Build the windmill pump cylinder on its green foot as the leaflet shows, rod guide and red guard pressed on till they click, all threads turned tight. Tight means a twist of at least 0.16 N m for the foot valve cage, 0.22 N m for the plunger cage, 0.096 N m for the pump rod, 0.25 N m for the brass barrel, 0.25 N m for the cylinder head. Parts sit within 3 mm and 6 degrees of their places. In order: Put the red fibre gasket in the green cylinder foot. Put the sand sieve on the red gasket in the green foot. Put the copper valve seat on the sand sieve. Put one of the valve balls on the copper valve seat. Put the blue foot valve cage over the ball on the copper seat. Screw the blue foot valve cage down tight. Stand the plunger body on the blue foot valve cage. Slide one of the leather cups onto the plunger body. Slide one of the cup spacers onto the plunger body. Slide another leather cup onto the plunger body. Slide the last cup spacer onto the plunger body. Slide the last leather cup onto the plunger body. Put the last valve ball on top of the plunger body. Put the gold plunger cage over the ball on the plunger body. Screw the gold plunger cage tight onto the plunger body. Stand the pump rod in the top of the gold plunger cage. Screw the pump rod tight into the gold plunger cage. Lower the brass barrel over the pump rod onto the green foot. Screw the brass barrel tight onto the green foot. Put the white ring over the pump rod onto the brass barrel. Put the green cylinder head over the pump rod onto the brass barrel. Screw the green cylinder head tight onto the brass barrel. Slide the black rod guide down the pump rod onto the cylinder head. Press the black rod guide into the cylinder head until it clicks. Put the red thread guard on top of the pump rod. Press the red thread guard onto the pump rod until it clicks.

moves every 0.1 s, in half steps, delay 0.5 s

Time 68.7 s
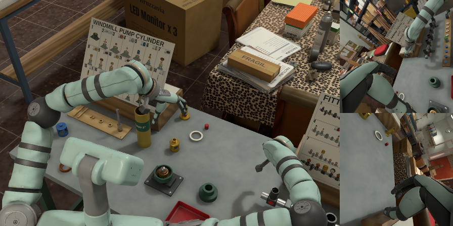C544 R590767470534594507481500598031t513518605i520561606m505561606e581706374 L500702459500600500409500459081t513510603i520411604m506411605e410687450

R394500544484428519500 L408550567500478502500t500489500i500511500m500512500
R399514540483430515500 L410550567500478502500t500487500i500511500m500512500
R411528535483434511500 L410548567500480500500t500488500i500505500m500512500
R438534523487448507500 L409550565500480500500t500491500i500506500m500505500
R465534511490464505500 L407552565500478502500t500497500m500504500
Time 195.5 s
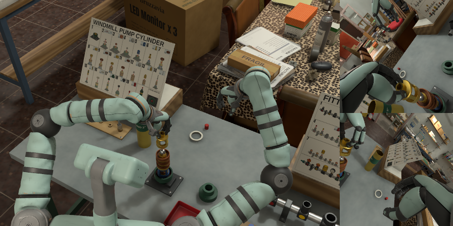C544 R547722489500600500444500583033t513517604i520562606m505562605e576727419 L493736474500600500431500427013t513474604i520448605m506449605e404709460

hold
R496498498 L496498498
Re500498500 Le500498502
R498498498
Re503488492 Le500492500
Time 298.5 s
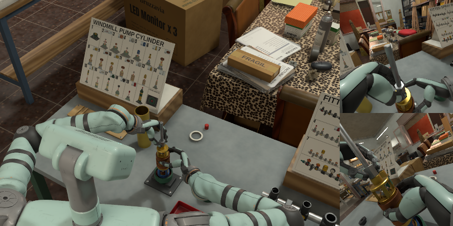C544 R494766473408522533534500594039t513515604i520567605m506567605e580739391 L493746474544585472447500415013t513475604i520450605m506448605e388723456

L500496498500548498500
L498496498500522500500i498512496m499514494
hold
hold
hold
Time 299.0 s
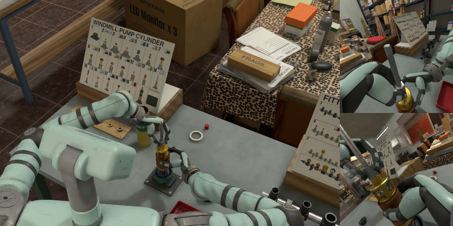C544 R494766473408522533534500594039t513515604i520567605m506567605e580739391 L493746474526585455414499450013t513475604i519449604m505448605e394725456

L496496498t501487496i500506498m500507497
Lt501500500i501500500m501500500
Lt500501500i500499500m500499500
Lt500502500i499498500m500498500
Lt500502500i499498500m500498500
Lt500503500i500498500m500497500
Lt500507500i500492500m500491500
Li501493500
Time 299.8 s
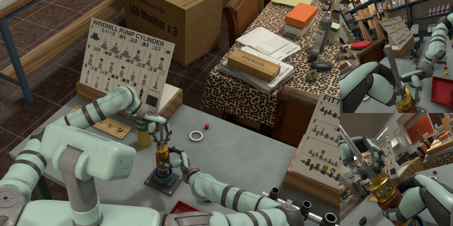C544 R494766473408522533534500594039t513515604i520566605m506567605e580739391 L493746474516585450405500469015t513475604i520448605m505448605e400725456

Lm500495500
Lt500502501
hold
Li500499500
hold
hold
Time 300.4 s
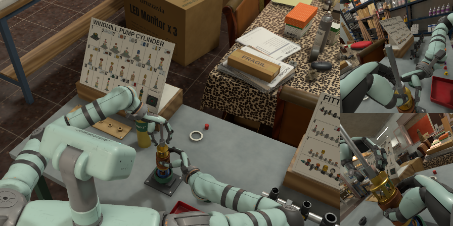C544 R494766473408522533534500594039t513515604i520566605m506567605e580739391 L492746474516585450405500469030t512482604i519440605m505439605e400725456

L496498496502474500500
L494498496502448500500
L492496495500440498500
L494496494500438498500e462490499
L494496494500438500500
L496496494500442500500
L498496496500464498500
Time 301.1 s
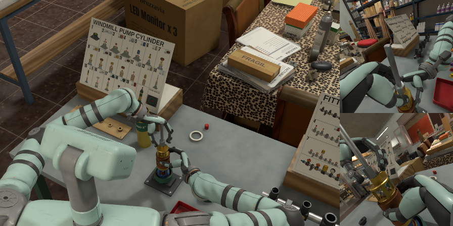C544 R494766473408522533533500594039t513515604i520566605m506567605e580739391 L493746474520585452408499461033t512483605i520438605m505438605e397725456

hold
hold
hold
Lt500496500i500503500m500503500
Lt500490500i500509500m500509500
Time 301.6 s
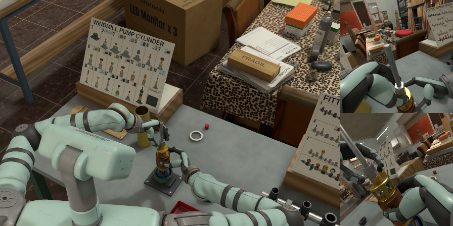C544 R494766473408522533534500594039t513515604i520567605m506567605e580739391 L493746474544585472447500416033t512483605i520438605m505438605e387721457

Lt500487500i500512500m500512500
Lt500496500i500504500m500502500
Lt501489497i499504499m500504498
Lt502480492i499507497m500507496
L498496498500504500500t503474488i498511495m499511494
L498496500500524500500t503476489
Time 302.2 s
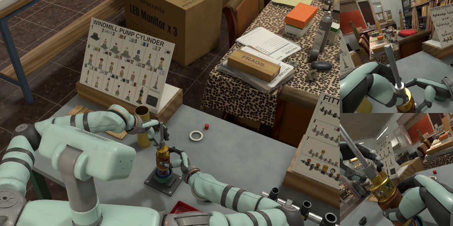C544 R494766473408522533534500594039t513515604i520566605m506567605e580739391 L493746474545585473448500414026t512480605i520441606m505441605e387721457

L498496502500546500500t503475490i498512496m499512495
L500494502500556500500t503476490e520516500
L500494502500560500500
L500494500500560500500t500475489
L500494500500556498500
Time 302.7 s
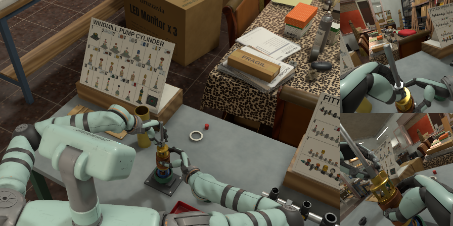C544 R494766473408522533534500594039t513515604i520567605m506567605e580739391 L493746474544585472447500415013t512473604i520448605m505447604e387721457

L500494498500534498500
Lt496482493i499507498m501507499
Lm501507498
Lt496479491i499508497m501508497
Lt497476489i499510496m500510495
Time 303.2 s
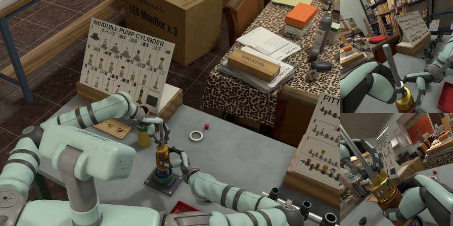C544 R494766473408522533534500594039t514515604i520566605m506567605e580739391 L493746474525586454412499452011t516472604i519449605m504449603e394724457

L496494498498502500500t497475489
Rt499517497i500488498m499490498 Lt498487495i499505498m500505498
Lt501500500i500499500m501500500
Lt500501500i500498500m501499500
Lt500502500i500498500m500498500
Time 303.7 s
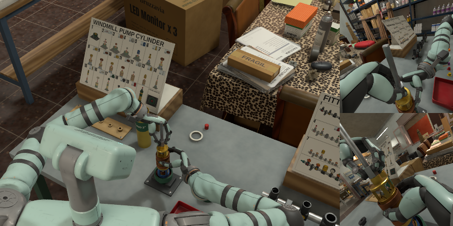C544 R494766473408522533534500594039t514515604i520566605m506567605e580739391 L493746474519585451406500465011t516473604i519449605m504448604e398724456

Lt499502500i500498500m500498500
Lt500502500i499498500m500497500
Lt498509500i500491501m500492501
Lt498508500
Lt498506500i501495500m501495501
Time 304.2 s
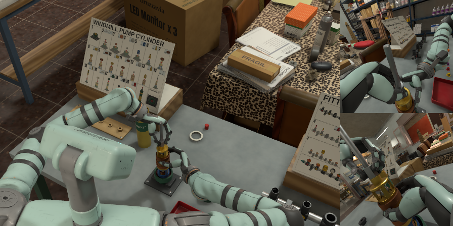C544 R494766473408522533534500594039t513515604i521566605m505566605e580739391 L493746474518585451406500466014t516474605i520448605m505448604e398724456

hold
Lt499500500
Lt499500500i500499500
hold
hold
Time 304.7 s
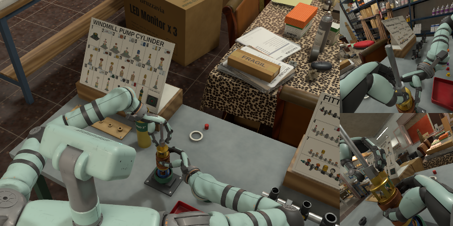C544 R494766473408522533534500594039t513515604i521566605m505567605e580739391 L492746474518585450406500466029t515481605i519440606m504440605e398724456

L496498496502478500500
L496498496502458502500
L494496496500452500500
L494496496500454498500
L496496496500472498500
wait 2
Rt501518496
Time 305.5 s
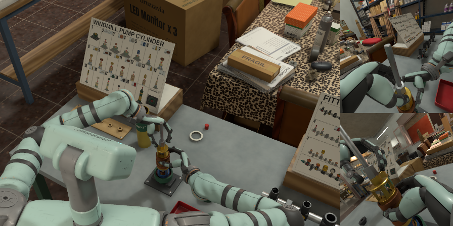C544 R494766473408522533534500594039t513515604i521566605m505566605e580739391 L493746474525586455413499451032t513483605i520438605m505439605e394723457

Lt500496500i500502500m500503500
Lt500491500i500508500m500509500
Lt500487500i500512500m500512500
Li500511500m500506500
Lt500498500i500505500m500506500
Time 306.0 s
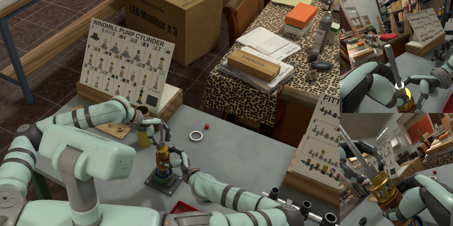C544 R494766473408522533534500594039t513515604i521566605m505566605e580739391 L493746474535585461425500433032t513483605i520438605m505439605e389722457

Lt500494498m500504498
Lt501484494i499506497m499508496
Lt503475490i498511496m499512494
L496496498500504500500t503473489i498512495m499513494
L498496498500524500500t503474489
